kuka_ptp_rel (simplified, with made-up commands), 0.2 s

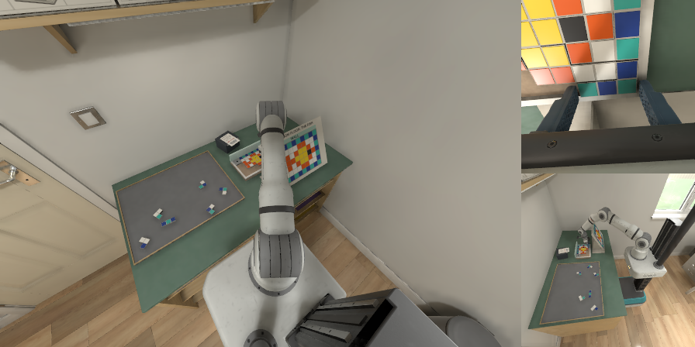R joints 34 66 70 -10 56 -28, 554 -373 42, -25 0 -97, 0 -100 0, 69. Torso joints 561. Base. Head -36 51. Camera -14 106 827, 51 -37 -78, -58 -81 0

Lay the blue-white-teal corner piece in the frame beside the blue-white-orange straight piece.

PTP_REL {A1 -0.68, A2 -2.73, A3 1.93, A4 0.11, A5 0.80, A6 0.00}
GRIP(79.6)
